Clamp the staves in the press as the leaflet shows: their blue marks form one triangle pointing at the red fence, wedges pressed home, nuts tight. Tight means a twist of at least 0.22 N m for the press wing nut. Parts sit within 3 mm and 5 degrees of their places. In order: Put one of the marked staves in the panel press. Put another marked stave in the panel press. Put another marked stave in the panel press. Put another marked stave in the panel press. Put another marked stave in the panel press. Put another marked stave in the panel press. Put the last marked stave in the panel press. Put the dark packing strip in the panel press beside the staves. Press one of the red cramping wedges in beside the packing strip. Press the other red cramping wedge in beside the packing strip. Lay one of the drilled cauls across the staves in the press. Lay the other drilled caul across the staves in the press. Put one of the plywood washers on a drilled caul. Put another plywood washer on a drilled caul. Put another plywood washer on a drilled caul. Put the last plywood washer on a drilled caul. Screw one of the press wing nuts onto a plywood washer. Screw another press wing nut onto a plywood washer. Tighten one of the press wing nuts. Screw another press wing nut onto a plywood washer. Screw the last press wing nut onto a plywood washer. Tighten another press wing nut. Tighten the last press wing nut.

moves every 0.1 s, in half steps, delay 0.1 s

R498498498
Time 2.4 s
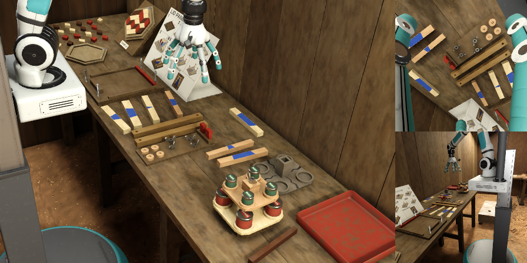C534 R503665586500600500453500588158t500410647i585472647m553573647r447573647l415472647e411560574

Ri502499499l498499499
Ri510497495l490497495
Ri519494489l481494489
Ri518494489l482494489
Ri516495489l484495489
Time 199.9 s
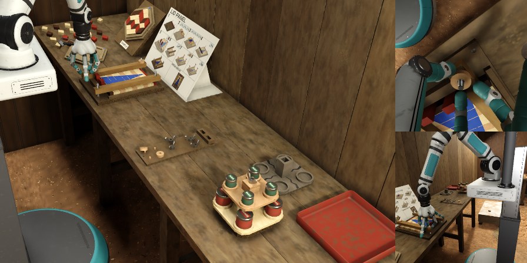C534 R389735712500600499586501551036t500474646i612464630m515521647r485521647l387463629e376585660

R534452446500492502500i501500499
R553460416496484503500
R566474399494480503500
R569486395493476504500i502499498
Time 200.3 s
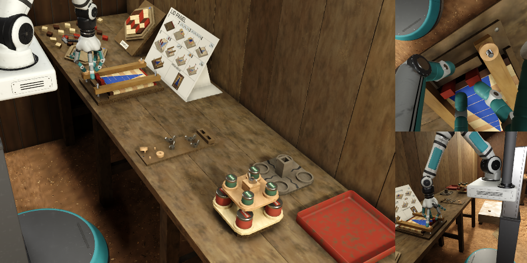C534 R398727700498600498582503557037t500474646i611464631m516521647r485521647l387464629e379579652

R569496393493472504500
R569500393491468504500
R569504395491466504500i501500499
R569506395491466504500
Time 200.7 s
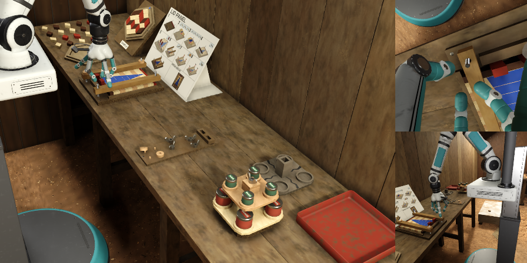C534 R413727677496600492567509573037t500474646i613463629m516521647r485521647l387464629e387575642

R569508395488466502500
R567510395488464500500
R567510397488464500500
R569508397488464500500
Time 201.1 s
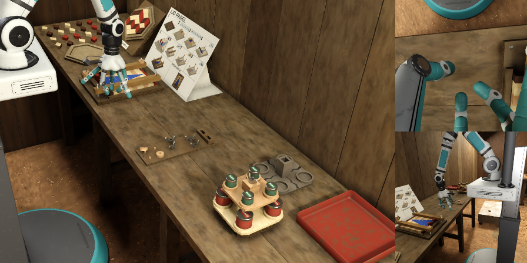C534 R427729655496599484546516587037t500474646i613463629m516521647r485521647l387464629e397575635

R569508395488464500500
R567508395487464498500
R567510395489464496500
R569510395489466496500
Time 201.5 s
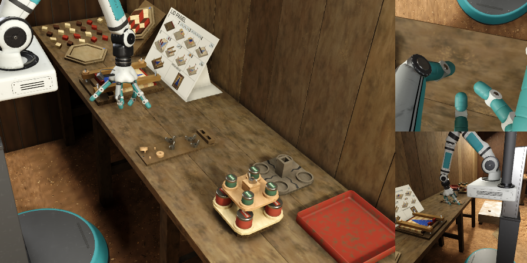C534 R442731632501597476522523595037t500474646i613463629m516521647r485521647l387464629e406576627

R571508392489468498500
R571508394489472496500
R569510397491474496500
R565508404493478495500
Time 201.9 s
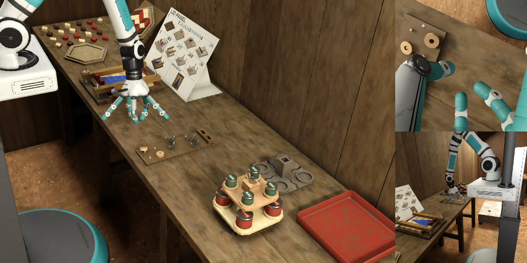C534 R457733610508595471500529596037t500474646i613463629m516521647r485521647l387464629e414579617

R550506423495484497500
R537504448495490497500
R519502472
hold
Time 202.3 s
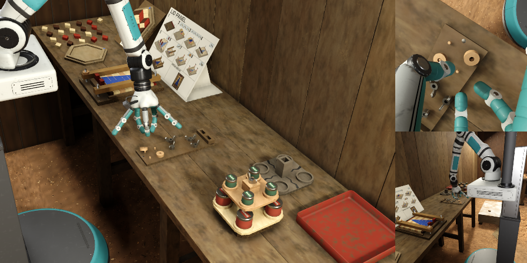C534 R467734595513594469491532594037t500474646i613463629m516521647r485521647l387464629e419581608

hold
hold
hold
hold
R498498500
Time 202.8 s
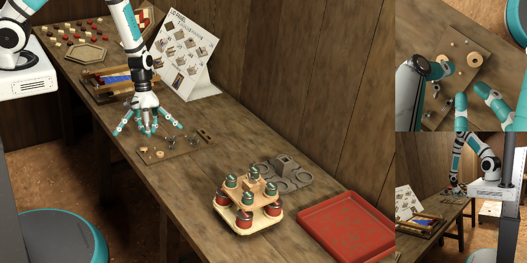C534 R467734595513594468491533594037t500474646i613463629m516521647r485521647l387464629e420582608

hold
hold
hold
R490518492501504504500
R481538485499508506500
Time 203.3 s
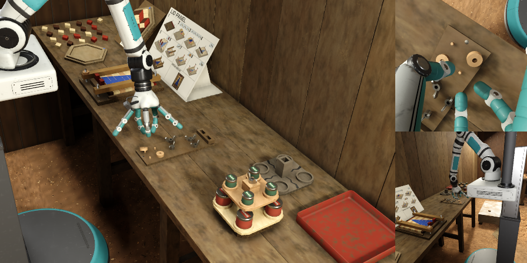C534 R467734595513594468491533594037t500474646i613463629m516521647r485521647l387464629e420582608

R481552485499508506500
R484552489499506504500
R490542492
R495530495
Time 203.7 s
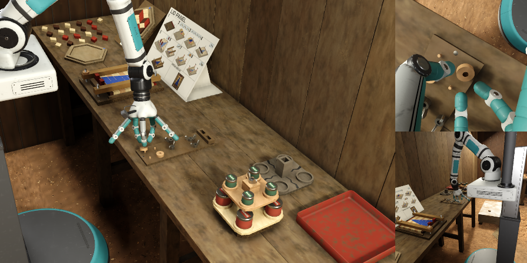C534 R464744592507594467494533594037t500474646i613463629m516521647r485521647l387464629e426589608

R496516499
hold
R498502498
hold
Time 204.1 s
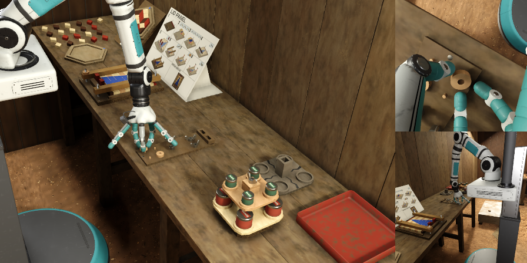C534 R463748592507594467495533594036t500474646i613463629m516521647r484520646l387464629e429592608

Rt500501500m498498500r501501501
Rt500505500m497495500r503498501
Rm497495500
Rt500505500m496495500r503498501
Rt500505500m496495500r503498501
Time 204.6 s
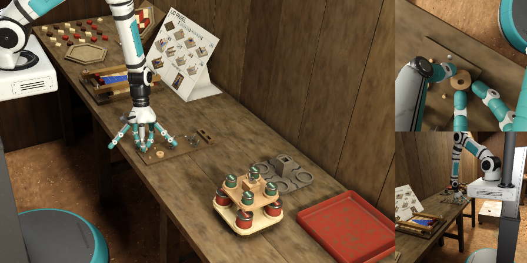C534 R463749592507594467495533594027t500478646i613463629m513518647r487516646l387464629e429592608

Rt500505500m499499499r503498500
Rt500499500r502499500
Rt500503498i499500501m496495497r502499499
Rt500506496i496501504m494492496r503496497l503501502
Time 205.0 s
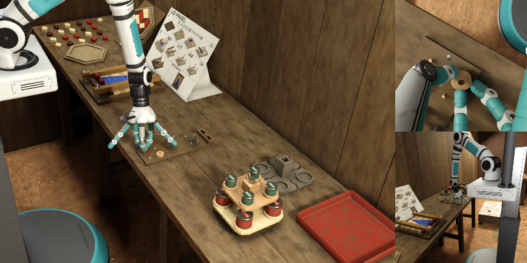C534 R463749592507594467495533594024t500480647i613463629m513517647r488515647l387464629e429592608

Rt500510495i494502505m493490495r504495497l506502506
R500496500t500508496i493502506l508503507
R501486516500502500500i494502505r504495497l507502505
R501474538502504500500t500506497i494502505m495492496r503496497l506502504
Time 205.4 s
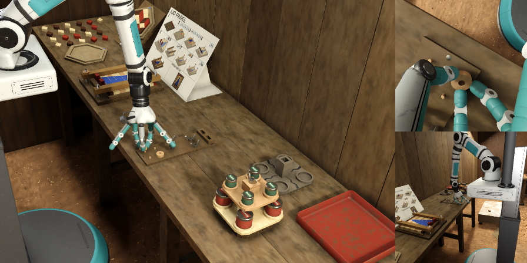C534 R463749592507594467495533594022t500482646i608465634m512517647r489515646l393466635e429592608

R501468569504512501500t500505498i494502505m496494497r503497498l505501504
R500468596506518501500i494502504l507502504
R502470612509524502500i497501502
R500474616513528502500t500507497m496493497r504496498l503501502
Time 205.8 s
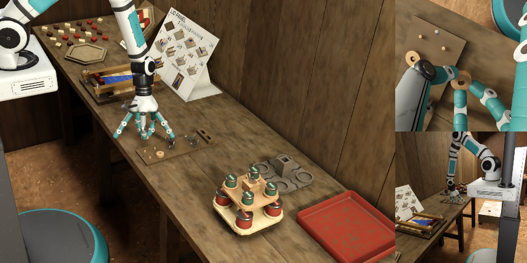C534 R464743606504595469503531595022t500481646i601467639m511516647r488514646l400468640e424588616

R503476618514532499500t500508496i497501502m495492496r504495497l504501502
R502476616514534499500i496501502r505495497l504502502
R502478614514534499500l503501502
R502480614516536499500i497501501l503501501
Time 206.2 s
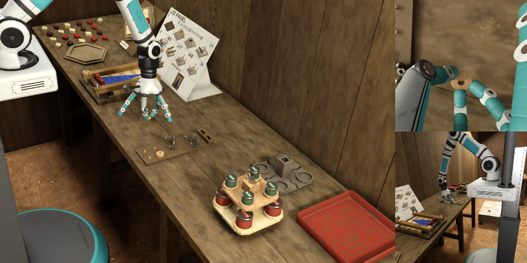C534 R464738632498597477524523594022t500481646i597468641m511516647r488514646l407470643e420587626

R502480614516538497500i496501502l503501501
R502478614515538495500i496502502l502500501
R502478614515538495500i495502502l502500501
R502480612515536495500
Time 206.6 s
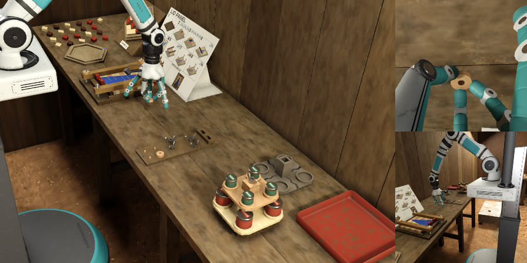C534 R464733661496599489552511584022t500481646i592470644m511516647r489514646l410470645e415588635

R502480612515536493500
R502478614513536491500
R500478616511532492500
R500480616511530492500
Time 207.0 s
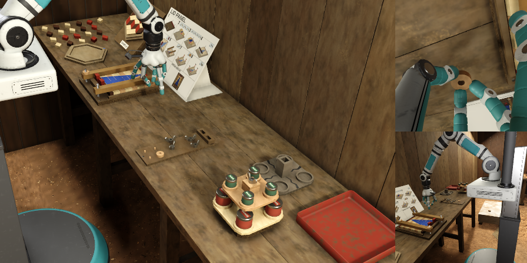C534 R464729683499600498571502570022t500481646i589471645m511516647r489514646l411471645e413590641

R502480612509526492500
R500480604507522495500
R500482582507516495500
R501488555506508497500
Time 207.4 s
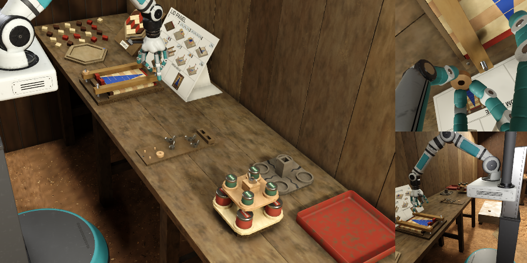C534 R465725708505600503584494554022t500481646i589471645m511516647r489514646l411471645e409595650

R501494526t500507497m496493497r503496498
R499496506502502500500t500505497m497494497r503497498
R499496496i501500500l499500499
hold
